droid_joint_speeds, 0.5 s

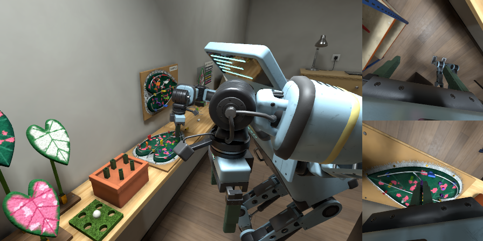R joints 125 41 -78 112 -88 100 65, 486 -168 911, 7 1 -100, -12 99 0, 4. L joints 32 124 19 102 127 -97 21, 407 439 1080, 0 0 -100, 0 -100 0, 110. Torso joints 307. Base. Camera 502 732 1390, -4 -91 -41, -100 4 0

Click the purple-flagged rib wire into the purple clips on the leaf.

[-0.02, -0.48, -0.08, -0.59, -0.15, -0.06, -0.12, 1.00, -0.01, 0.00, 0.00, 0.01, -0.01, 0.01, 0.01, 0.00, 0.006, 0.000, 0.000, 0.000]
